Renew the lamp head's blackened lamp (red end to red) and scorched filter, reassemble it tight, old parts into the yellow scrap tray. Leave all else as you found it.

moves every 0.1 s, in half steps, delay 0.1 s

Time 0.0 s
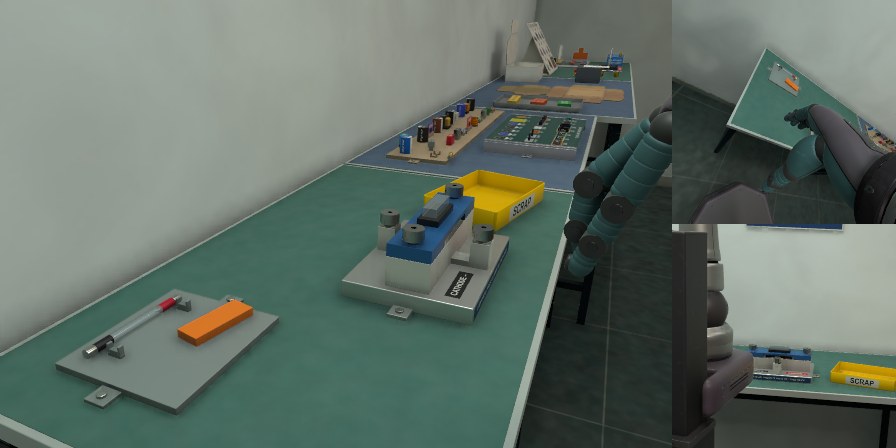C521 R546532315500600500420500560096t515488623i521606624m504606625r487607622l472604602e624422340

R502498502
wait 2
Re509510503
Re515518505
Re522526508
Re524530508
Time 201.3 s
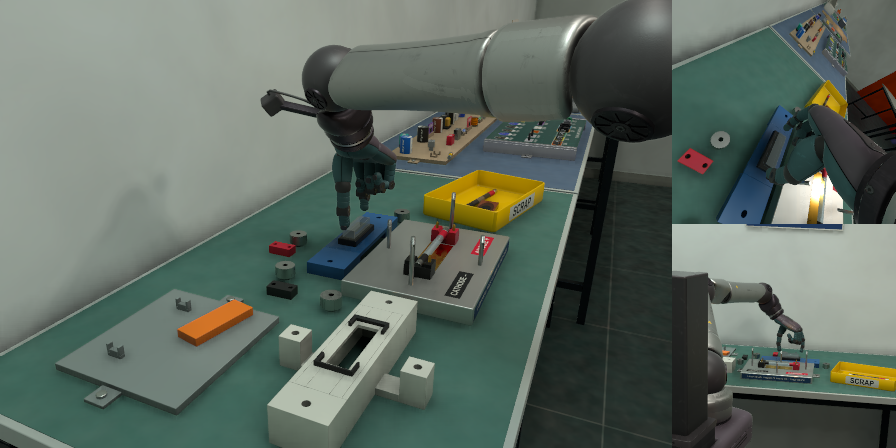C521 R505570447501600500532500595044t515505624i515585626m507543574r490540566l479539559e556507352

R447496489500410502500t501508500i501494500m500500499r500500499
R443500488500408502500t500502500i500499500m500500501r500499500
R445504488500406502500t500509500i500492500m500500499r500500499
R443508488500406502500t500499500i500503500m500500501r500500501
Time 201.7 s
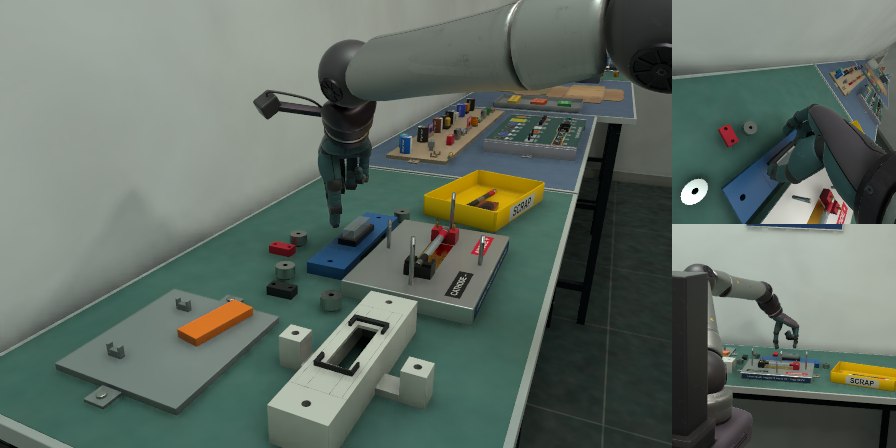C521 R495570445501600500480501598037t515510624i515582626m507543574r490540566l479539559e562498355

R445512488500406502500
R443514488500406502500
R447520489500412502500
R454522492500422502500
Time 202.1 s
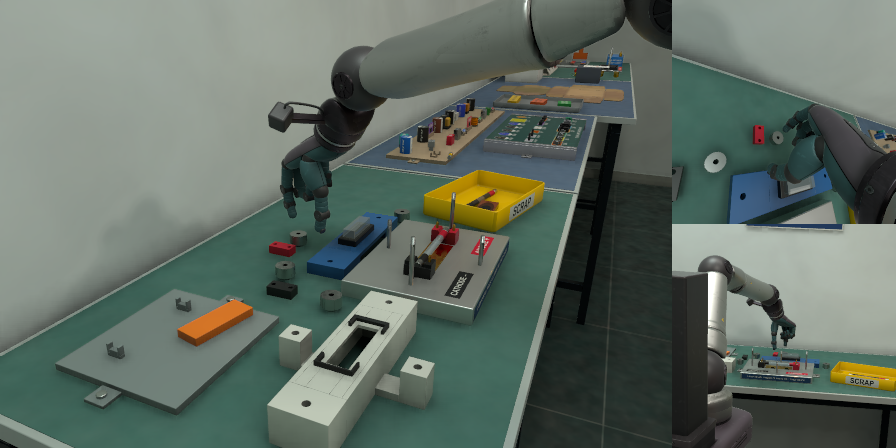C521 R485573443501600500430501571039t515510624i515584626m507543574r490540566l479539559e569495370

R469522495498444502500
R481520497498464502500
R492514499
hold
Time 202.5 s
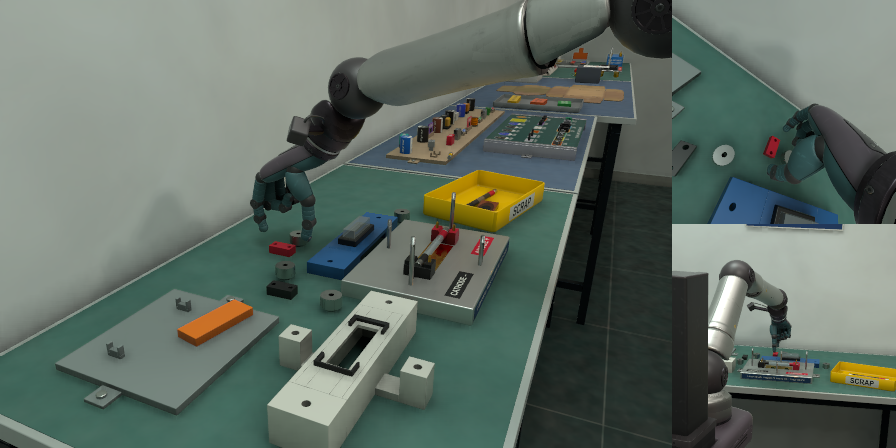C521 R479576442501600500411500545039t515509624i515585626m507543574r490540566l479539559e571498380

R502502500
hold
hold
hold
hold
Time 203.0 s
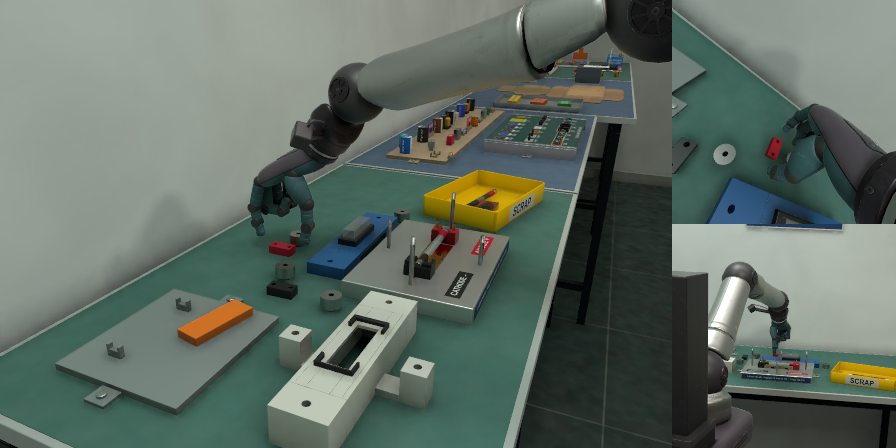C521 R479577442500600500410500544039t515509624i515585626m507543574r490540566l479539559e571498380

R502498498
hold
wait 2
R502510502t500505500i500496500
R502522502
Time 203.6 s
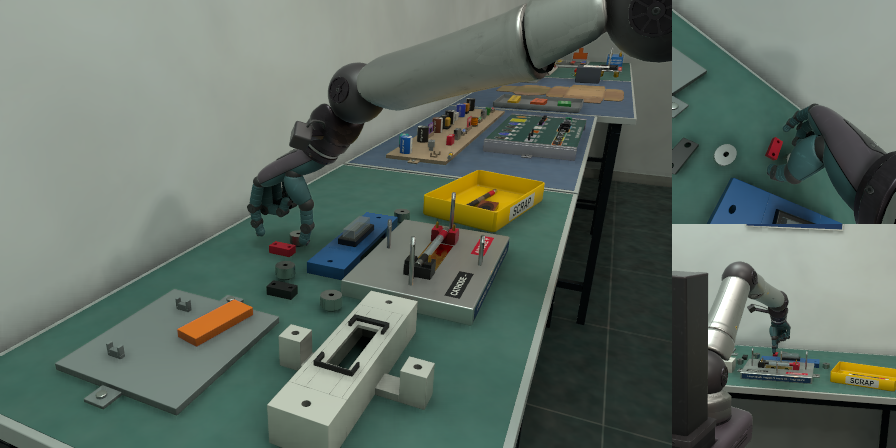C521 R479577442500600500410500544039t515510624i515584626m507543574r490540566l479539559e571498380

R502528500
R502524500t500504500i500496500
R502514500t500503500i500495500
Rt500503500
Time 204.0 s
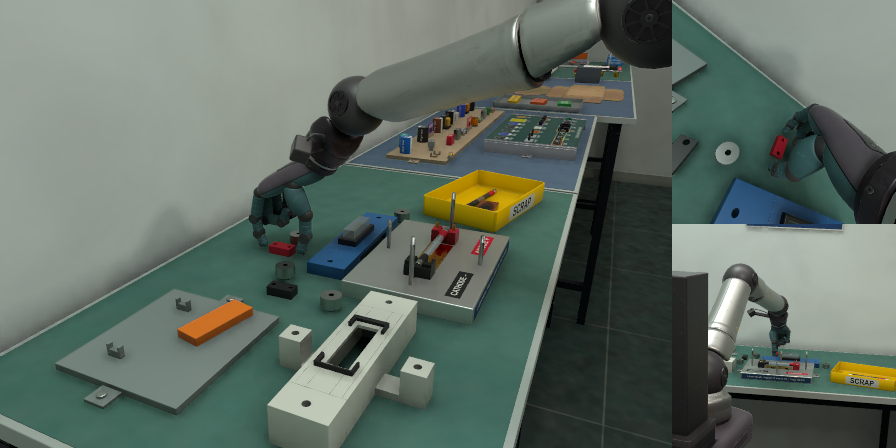C521 R479582442500600500410500544031t515515624i515580626m507543574r490540566l479539559e570500381

Rt500504500i500494500
Rt500504500i500494500
Rt500504500i500494500
Rt500504500i500493500
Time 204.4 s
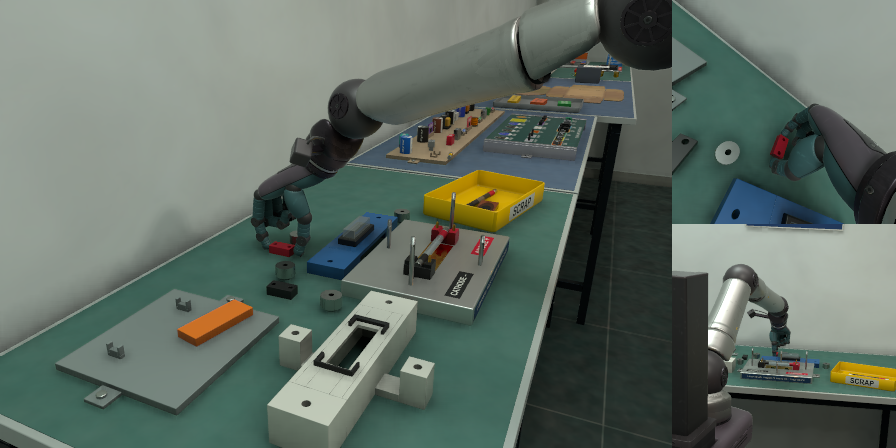C521 R479582442500600500410500544023t515520624i515573626m507543574r490540566l479539559e570500381

Rt500504500i500493499
Rt500504500i500493499
hold
Rt500510498i501489498m500500498r500500498l500500499
Rt501516496i502483495m500500497r500500497l500500497
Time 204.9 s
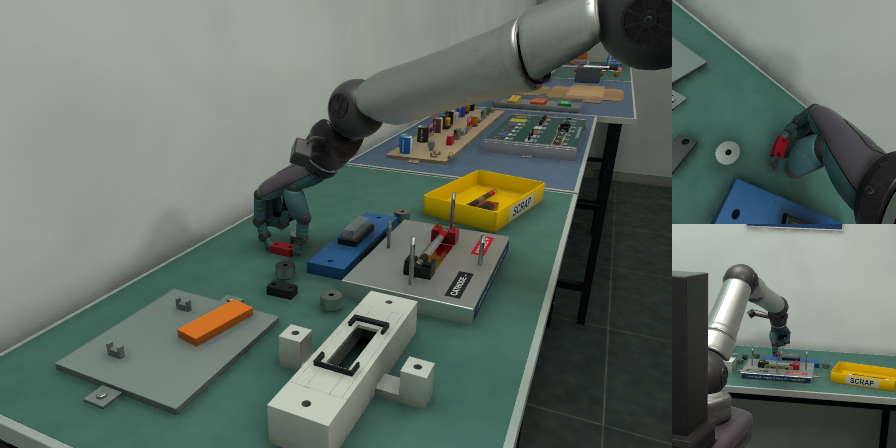C521 R479582442500600500410500544020t515521625i515569626m507543574r490540566l479539559e570500381

R504496499t501518496i502482495m500500497l501500497e495502493
R504476499t502518495i503481494m500500497r500500497
R510452498m500500497r500500497l501501498
R530426499m500500497l500500498
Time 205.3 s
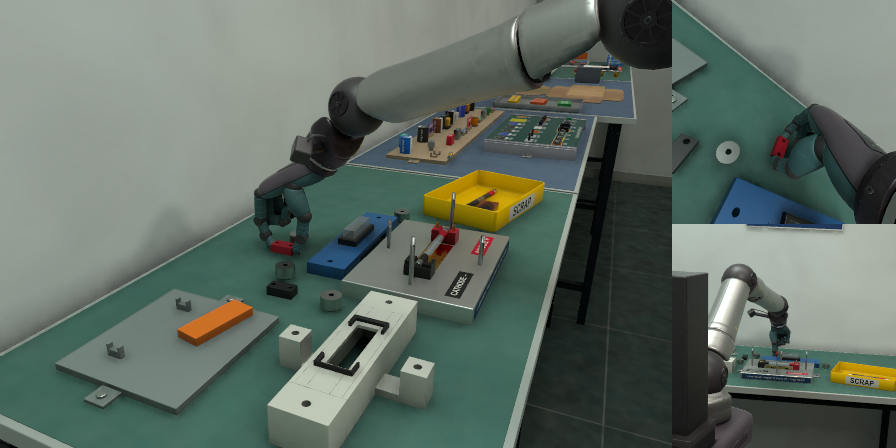C521 R479579442500600500410500544018t515523624i515568625m507544570r490540562l479540556e570499379

R559416500t501518496m500500497r500500497l500500498
R587420500m500500497l500500498
R606434499m500500497r500501497l500501498
R617452497
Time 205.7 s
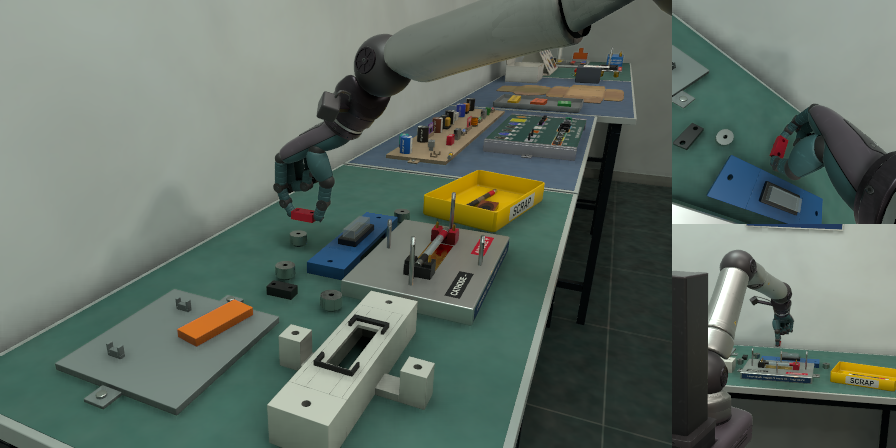C521 R492566442500600500410500544018t515522624i515567625m507544566r490540559l479540553e581486376

R621466496i502482495m500500497r500501498l500501498
R625478496
R625486496m500501498r500501498
R628496497
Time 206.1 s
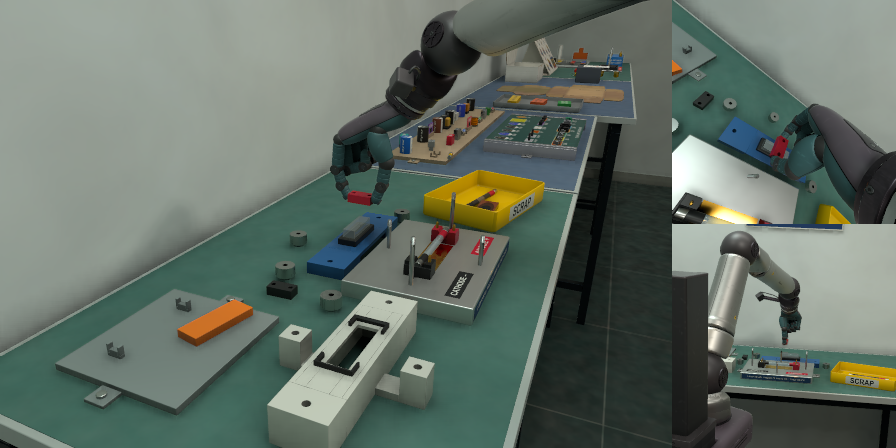C521 R513561441500600500410500544018t515522624i515567625m507544563r490541557l478541552e596475373

R626506498
R617520497
R601530496r499502499l500501499
R571534497
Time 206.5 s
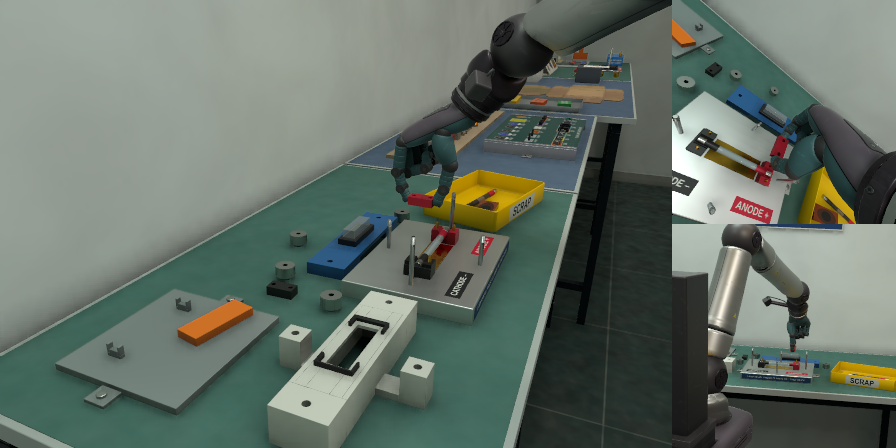C521 R534564440500600500410500544018t515522624i515567625m507544563r490542556l478541551e609469371

R542532498
R518520499
hold
hold
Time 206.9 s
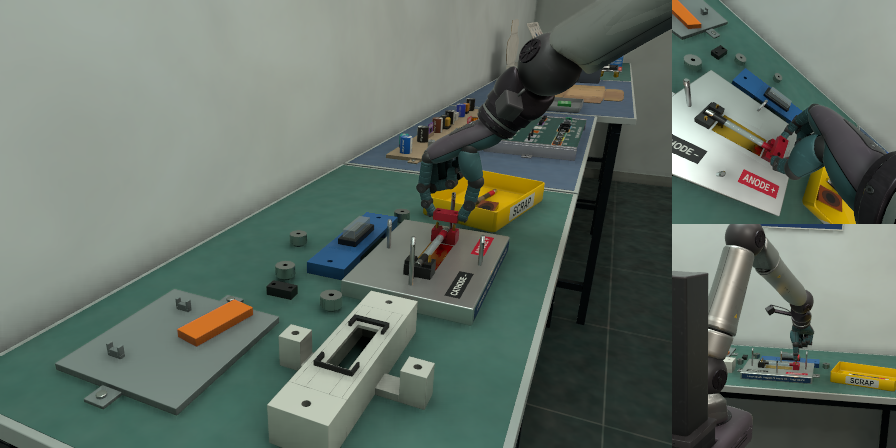C521 R539568440500600500410500544018t515522624i515567625m507544563r489543556l478542550e611469372

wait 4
R502502500500498500500
R500504500
R500510500
R500514500t500519495
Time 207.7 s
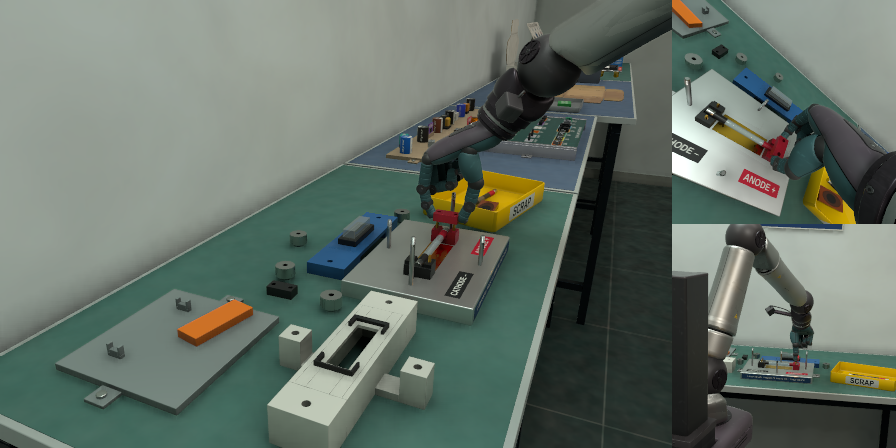C521 R539569440500600500410500543018t515522624i515567625m507544563r489543556l478542550e611469373

R502516500
R502512500
hold
R502502500
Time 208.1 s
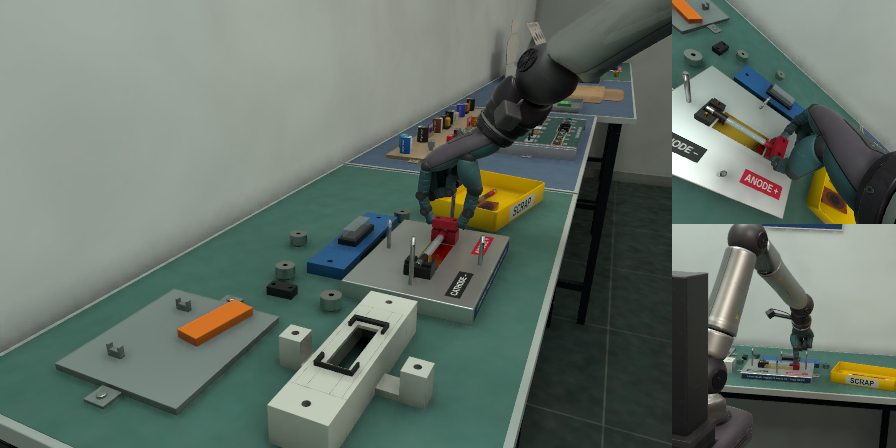C521 R539571440500600500410500543018t514523624i515568625m507545563r489543556l478542550e610470374

hold
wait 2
Rt501509498i502491498
R502496500t500499500i500499500
R502492500t500498500i500502500
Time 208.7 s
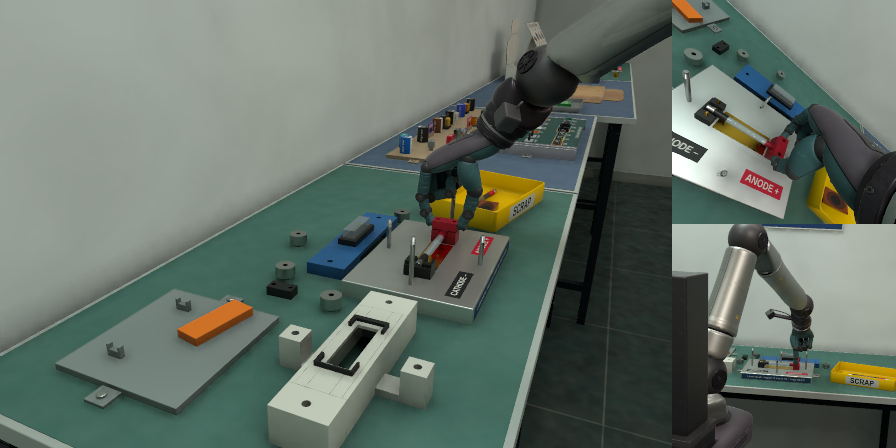C521 R539571440500600500410500543019t514522624i515568626m507545563r489543556l478542550e610470374

R502486500t500496500i500504500
R502480500t500495500i500507500m500499503r500499502l500499501
R502476500m500500506r501496504l501497503
R502482498t501500500m500498507r500499505l500498503
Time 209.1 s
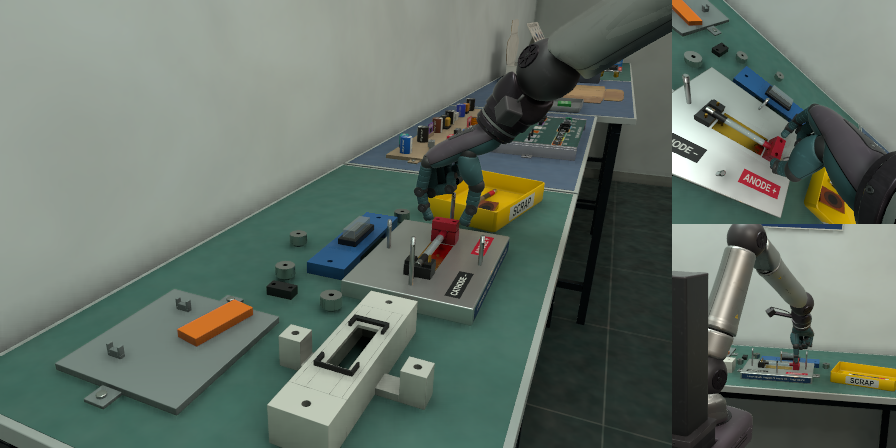C521 R539569440500600500410500543026t514517624i515574626m507544564r490543556l478542551e611469374

Ri500501500m499500506r500499503l501498506
Rm499500505r500500506
Rt500501500l501500503
Rm500500502r500499505l501500502
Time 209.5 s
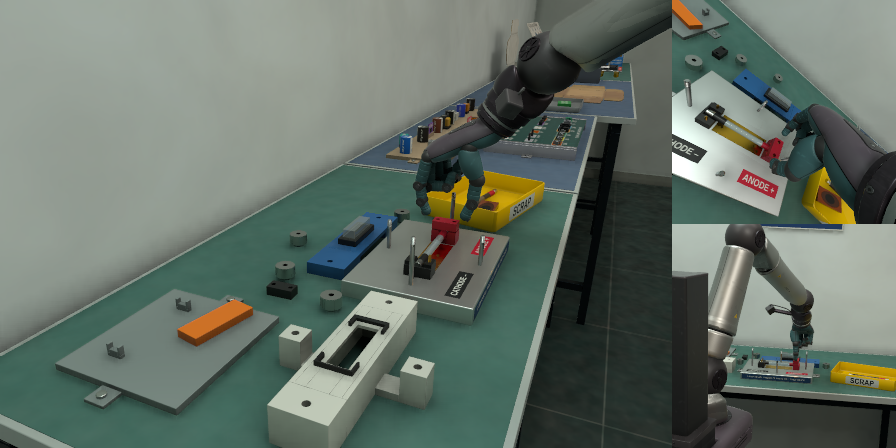C521 R539568440500600500410500543026t515518624i515576626m506543573r490540564l478539557e611469372

Rt500505500i500493500m500500502l500500502
R504500501t500511500i501487500l500500502
Rt500511500i501486500
Rt500511500i501487499
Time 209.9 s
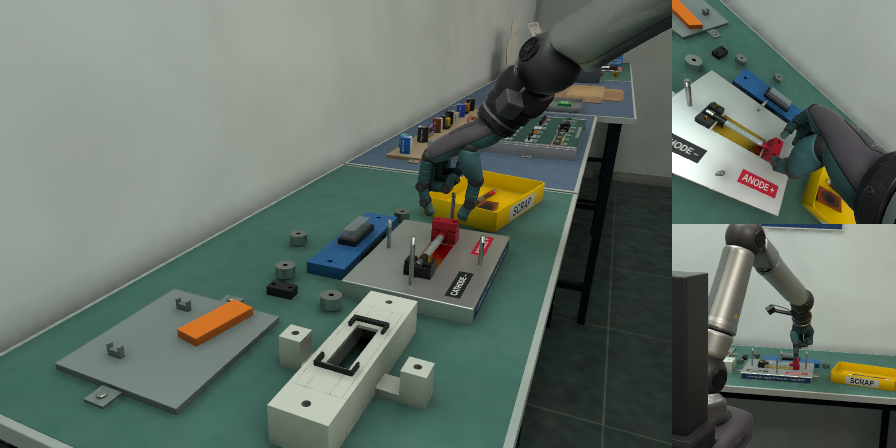C521 R539568440500600500410500543015t515525624i515568626m506543574r490540566l478539559e611469372

Rt500509500i500493499
R502500500t500501500i500496499
R502502500t500505498i501491498m500500498r500501498l501500499
Rt500501500i500499500m500500499r500501500l501500500
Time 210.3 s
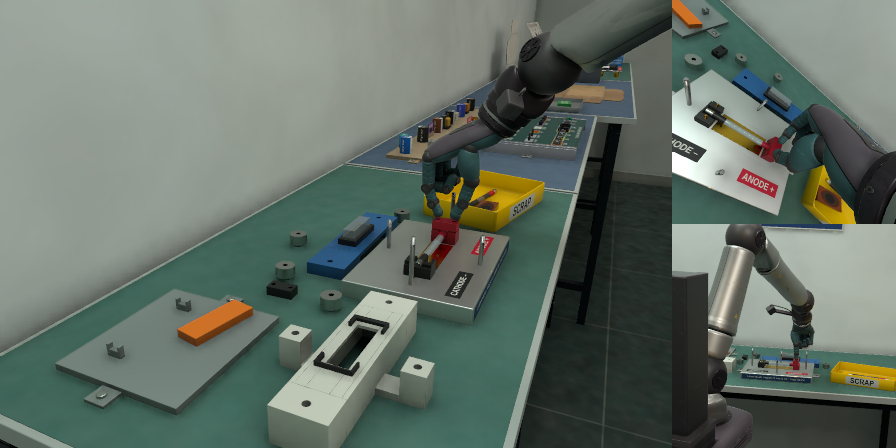C521 R539568440500600500410500543002t515533624i516557625m506543574r490540566l478539559e611469373

R502504498t501507498i501495498m500500499r500500499l501500499
R502510498t500501501i500504501m500500501r500500501l500500501
R502518500t500502500i500498500
R502522500t500506498i501494498m500500498r500500498l500500498
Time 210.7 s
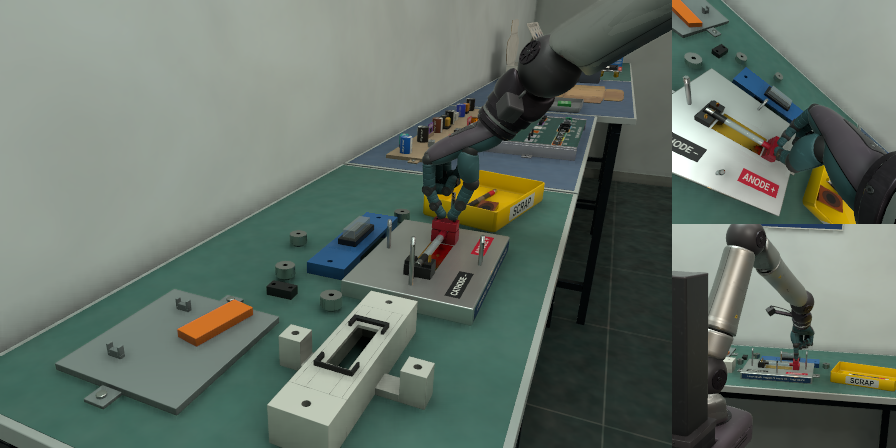C521 R539569440500600500410500543000t516538623i517553624m506543574r490540566l479539559e611469373

R502528500t501512495i502487495m500500497r500500497
R504532499t501513495m500500497
Ri502491496m500500497r500500497l501501497
R504518497m500500497r500500497
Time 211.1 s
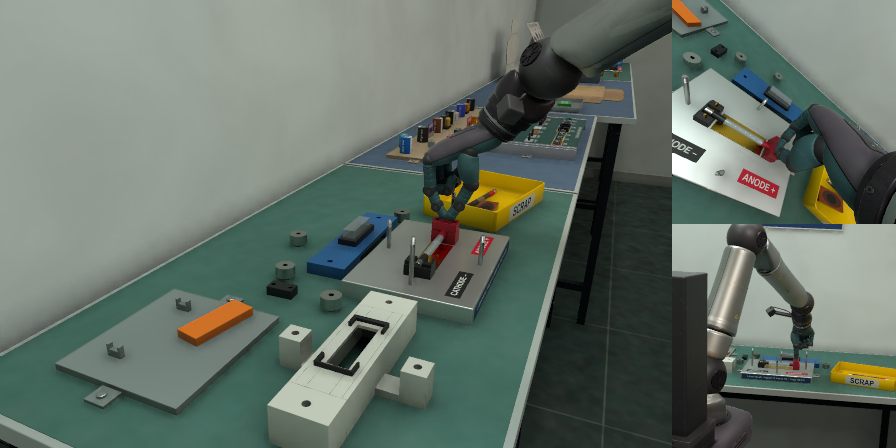C521 R539569441499600500410499544000t516540622i517550623m506544571r490540563l479539557e611469374

R502506498m500500497
R502504498m500500497r500500497l500500498
R502504498500500500500m500500497l500500498
Rt499495502i498508503m500500507r500500506l500499505
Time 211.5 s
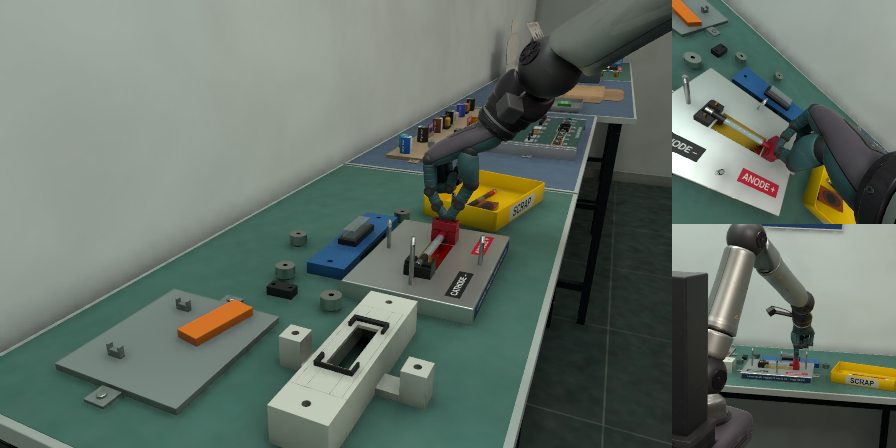C521 R539569441500600500410500543000t516540622i518550623m506544567r490540560l479540554e611469373

Rt499501501i498502501m500500506r500500506l500499505
Rt500508498i500495498m500500503r500501502l500500502
Rt501512496i502490496m500500497r500500497l501500498
R502502498t500509497i501493497r500500497
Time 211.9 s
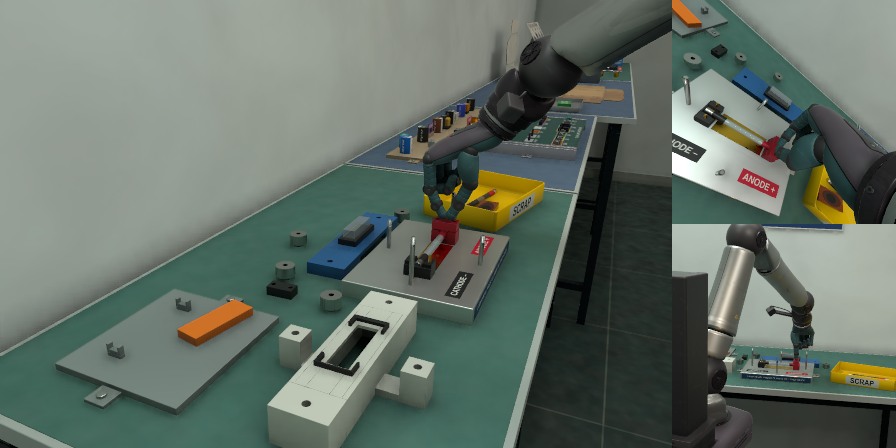C521 R539569440500600500410500544000t516540623i517551623m506543571r490540563l479540557e611469373

R502498498t500506498i500497499m500500497r500500497l501501498
R500506498t500503499i499499499m500500497r500500497l500500498
R502516498t500502500i500499500m500500497l500500498
R502524500t500501500i500501500m500500497r500501498l500501498
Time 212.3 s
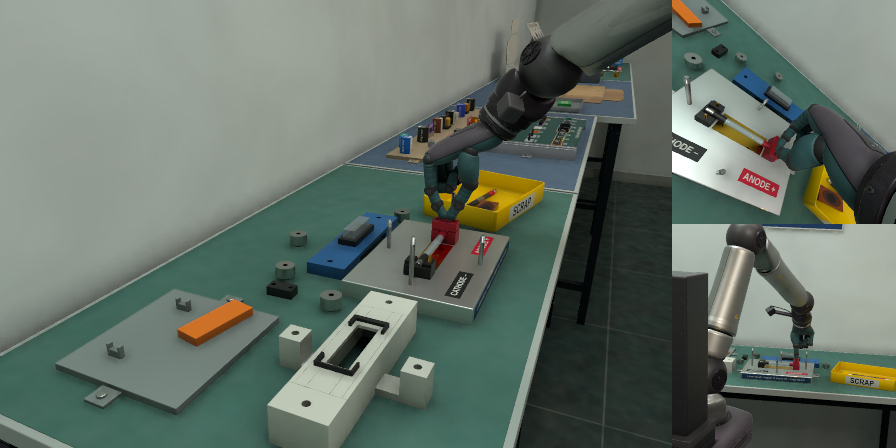C521 R539569440500600500410500544000t515540623i517551623m506544568r490540560l479540554e611469373

R502532500i500500501m500501498l500501499e488508510
R502536500m500501499e488510512
Rm500500501r499501500
R500520498t500501500i500502500l500500501
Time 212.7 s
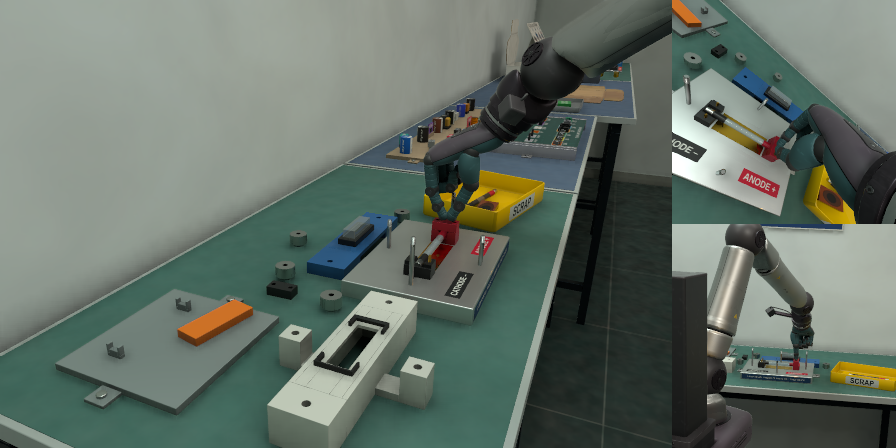C521 R539569440499600501410499544000t516540623i517551624m506544565r490541559l479541553e610469373

R502506498t500500501i500503500m500500502r500500501
R502502498t500499501i499504501m500500502r500500502l500499502
Rt500499501i499502501m500500502
Rt500501500i500499500
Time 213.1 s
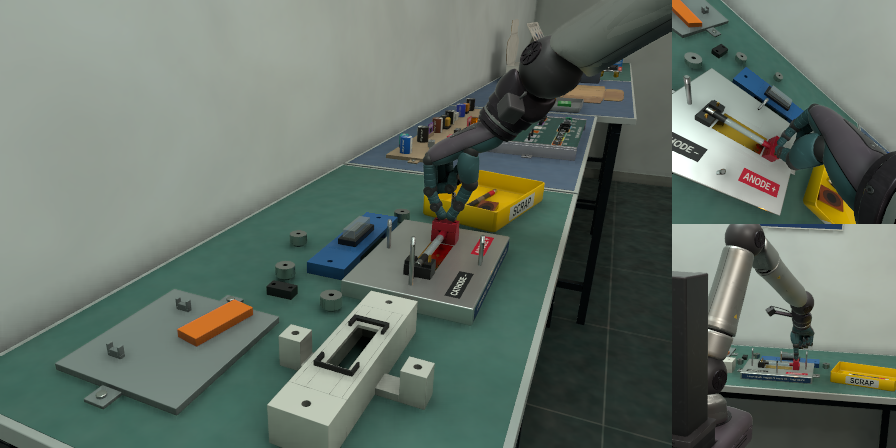C521 R539569440500600500410500544000t515540623i517554624m506544568r490541560l478540554e610469372

Rt500499500i500501500
hold
R500500500t500498500i500502500m500500501r500500501l501500501
R495482497t500491502i499508502m500500502r500500502l501500502
R486462490t500479502i498521502m500500502r500499503
R457450475t500472501i498528501m500500502r500498503l500500502
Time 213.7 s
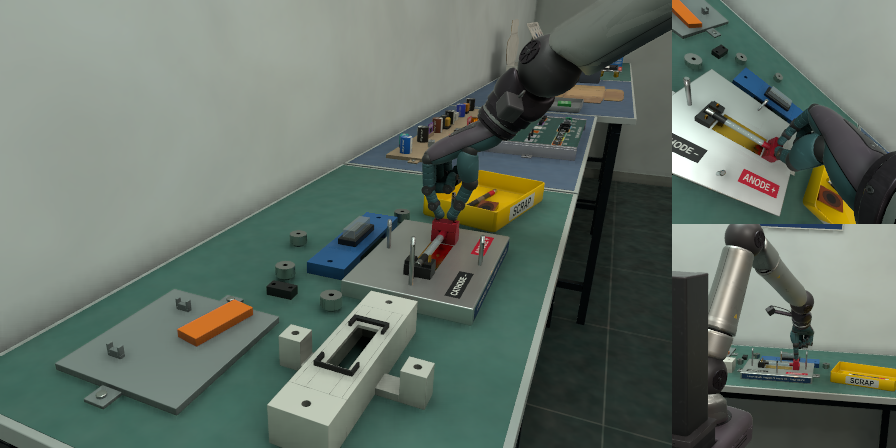C521 R538566440500600500410500544005t515532625i516562626m506544570r490541563l479540557e610469371

R427456458t500477500i499523500m500500502r500499503l500500502
R401474447i500513499m500500502
R394490440m500500503l500500502
R391506438r500500501
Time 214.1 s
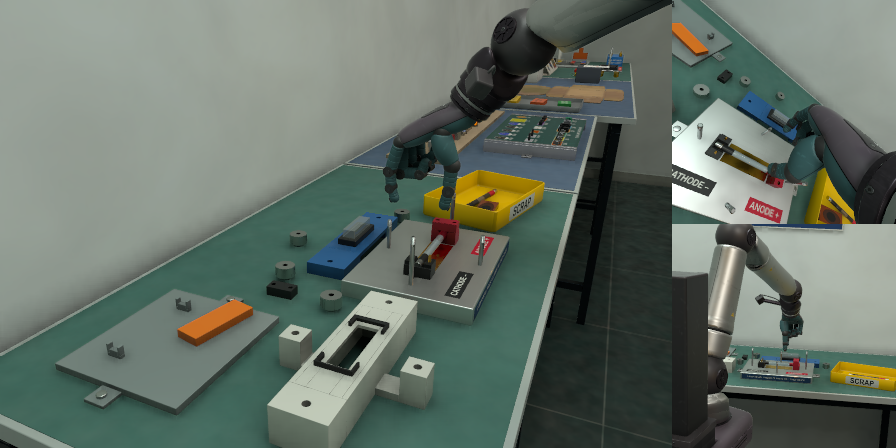C521 R523561432500600500410500544039t515510625i515584625m506544573r490540565l479540559e604469367

R389514439
R390522441
R392528442
R396534442
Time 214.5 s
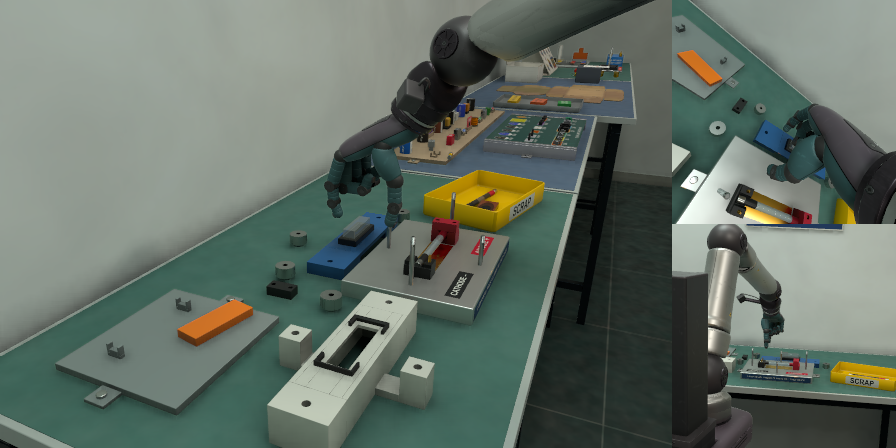C521 R503564422500600500410500544040t515509625i515585625m506544574r490540566l478540560e592474364

R398540443
R405546448
R417550454
R441544468
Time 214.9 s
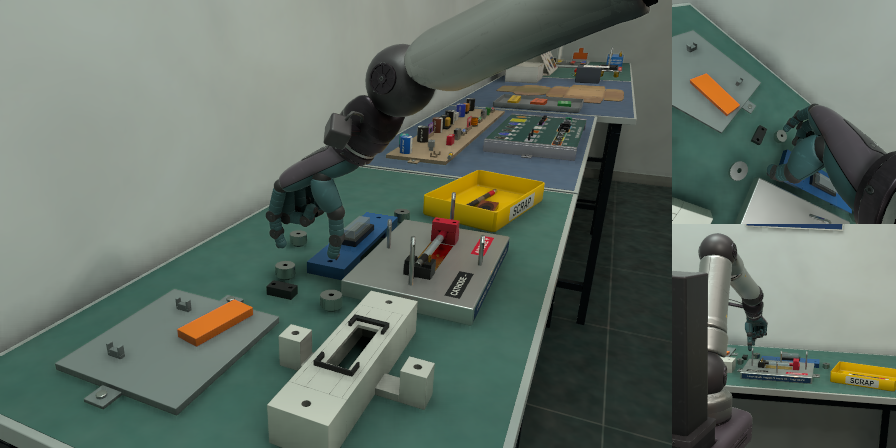C521 R486572412500600500410500544040t515509625i515585625m506544574r490540566l478540560e579481361

R466536480
R489520494
hold
R502500500
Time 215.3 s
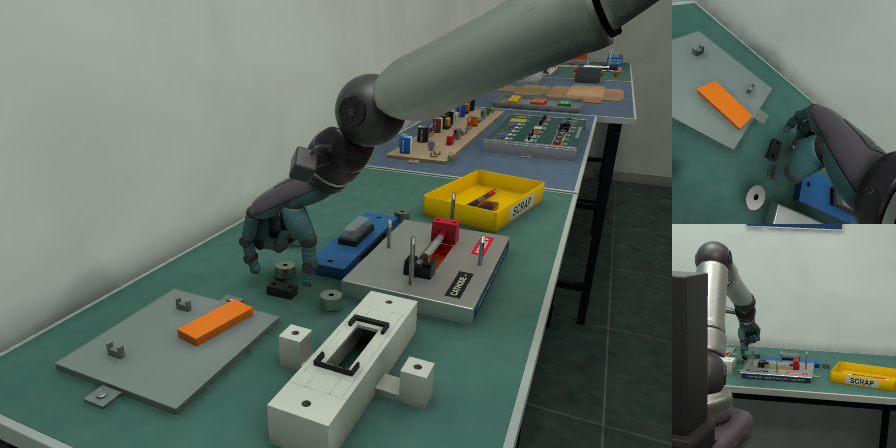C521 R481577410500600500410500544040t515509625i515585625m506544574r490540566l478540560e575485360

hold
R502498500
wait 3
R502510502500496500500t500504500i500495500
R504522501500492500500
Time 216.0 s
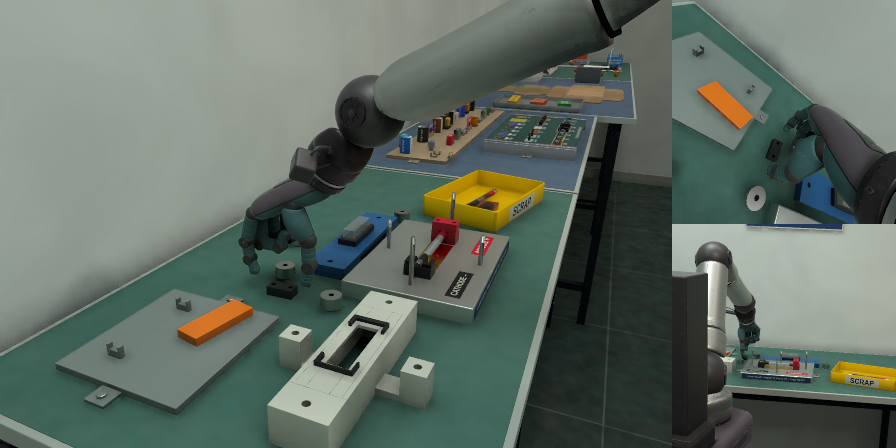C521 R481577410500600500410500543040t515509625i515585625m506544574r490540566l478540560e575485360

R504528501500492500500i500495500
R504524501t500503500i500495500
R502514500t500503500i500495500
R502506500i500495500
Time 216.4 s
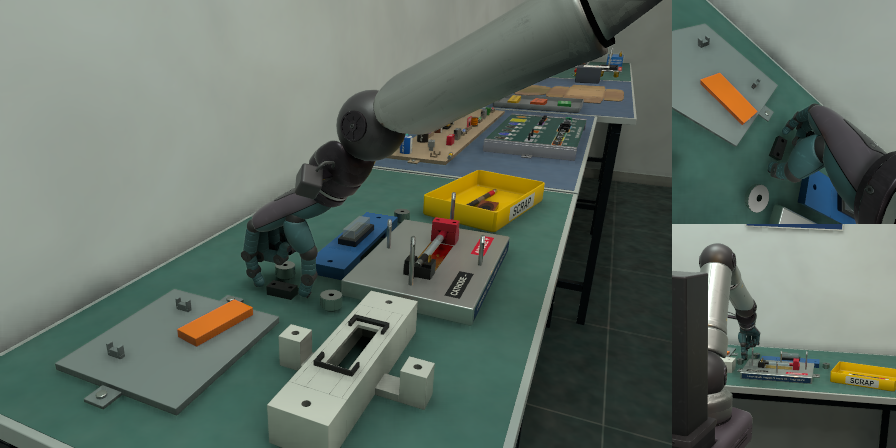C521 R481582410500600500408500540031t515514625i515577625m506544574r490540566l478540560e574486363

Rt500504500i500495500
Rt500504500i500495500
Rt500505500i500495500
Rt500505500i500495500
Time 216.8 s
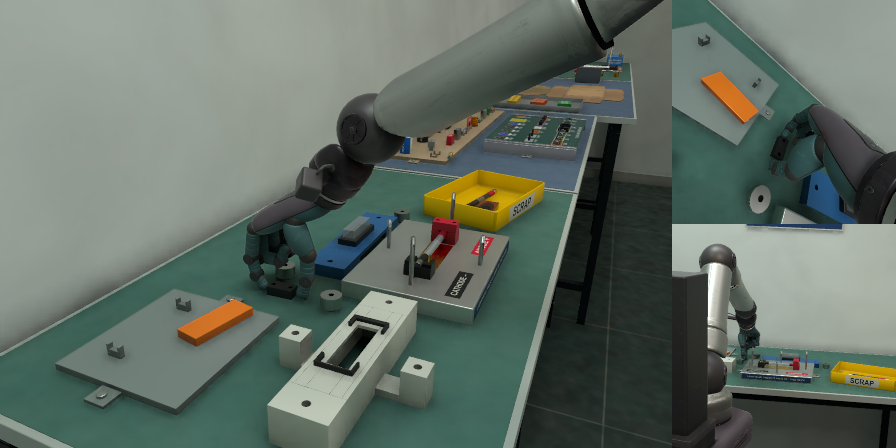C521 R481582410500600500408500540027t515516625i515572625m506544574r490540566l478540560e574486363

Rt500506500i500495500
Rt500506500i500495500
Rt500506499i500495500
Ri500496499
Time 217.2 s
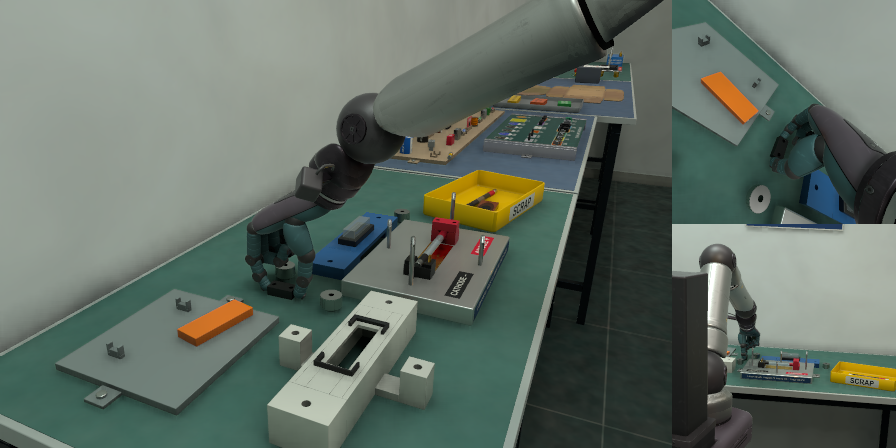C521 R481582410500600500408500540020t515521625i515569626m506544574r490540566l478540560e574486363

Rt500511497i501490497m500500498r500501498l501500498
R504496501t501517496i502484495m500500497r500500497
R508478501t502518496i503482495l501500497
R514452501m500500497r500500497
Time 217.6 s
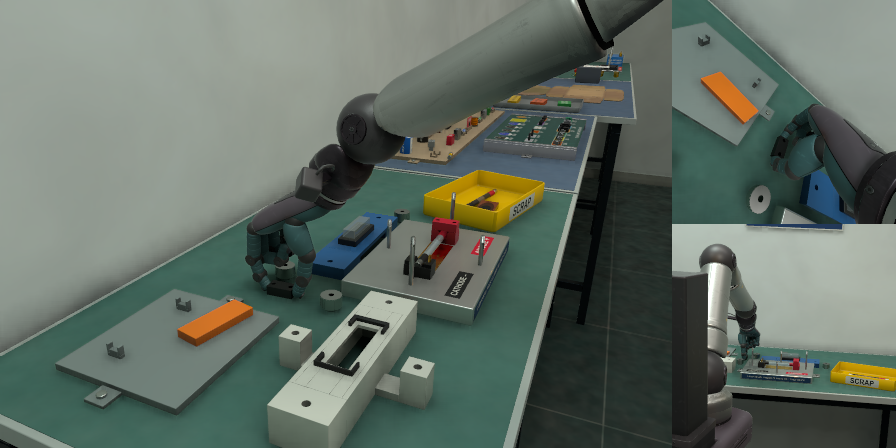C521 R481582410500600500408500540018t515522624i515568625m506544572r490540564l479540558e575486363

R537426503m500500497r500500497l500500498
R564412505500502500500t501518496m500500497r500500497l500500498
R589408508m500500497r500500497l500500498e579438476
R601414510500504500500
